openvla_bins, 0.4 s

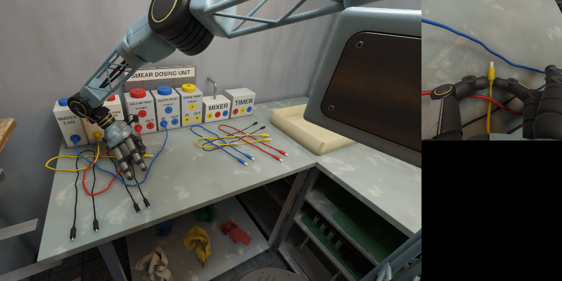R -276 64 802, 55 70 45, 13 46 -88, 7, tips 0 -18 157, 30 113 166, 0 13 160, -30 118 163. Camera 1332, 7 -82 -56

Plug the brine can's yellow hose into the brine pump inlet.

141 106 116 128 123 123 0 128 146 115 128 122 131 128 103 106 128 125 130
